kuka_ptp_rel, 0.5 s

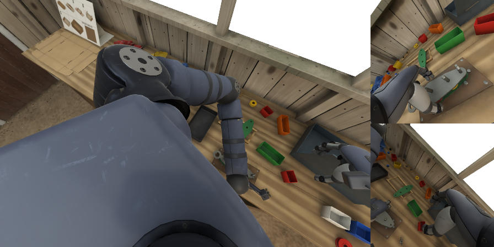R joints 49 39 -48 130 52 -88 31, 440 -81 1183, -1 0 -100, 77 63 0, 60, tips 15 9 124, 24 84 125, 6 85 126, -10 40 65, -22 38 59. L joints 55 7 -120 103 25 -102 144, 331 20 896, -1 2 -100, -87 -49 -1, 73, tips 15 -3 124, 24 -91 126, 6 -91 125, -10 -41 64, -21 -39 57. Torso joints 900. Base. Head 62 66. Camera 78 52 1588, 19 36 -91, 88 -47 0

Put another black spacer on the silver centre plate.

R: PTP_REL {A1 -0.03, A2 0.04, A3 0.01, A4 -0.02, A5 0.00, A6 0.05, A7 -0.04}
R: GRIP(60.9)
L: PTP_REL {A1 0.71, A2 0.36, A3 0.88, A4 1.82, A5 0.60, A6 -1.41, A7 -0.26}
L: SET_ring({ring_x 0.0, ring_y 1.0, ring_z 0.8})
L: SET_little({little_x -0.4, little_y 0.1, little_z 2.1})
